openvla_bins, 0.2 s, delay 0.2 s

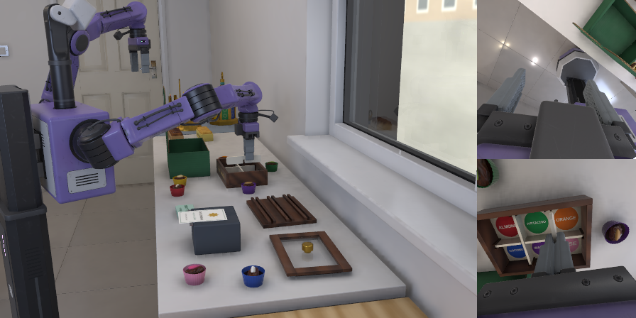R 36 -10 1690, 2 97 25, 25 24 -94, 4. L -388 -354 1938, 2 97 25, 56 20 -80, 94. Base. Camera 509, -2 -97 -25

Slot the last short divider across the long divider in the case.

128 128 128 127 128 128 0 128 128 128 128 128 128 255 128 128 128
